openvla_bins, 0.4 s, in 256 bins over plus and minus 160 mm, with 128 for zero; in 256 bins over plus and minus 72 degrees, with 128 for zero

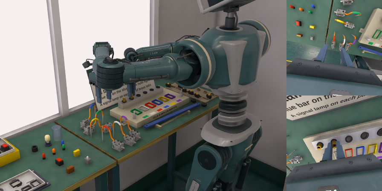R -61 -9 1847, 0 90 43, 70 -30 64, 14. L -162 11 1493, -1 91 41, 69 -29 66, 42. Base. Camera 849, 0 -91 -42

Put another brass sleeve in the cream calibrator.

128 134 131 128 128 128 18 128 128 128 128 128 128 97 128 128 128
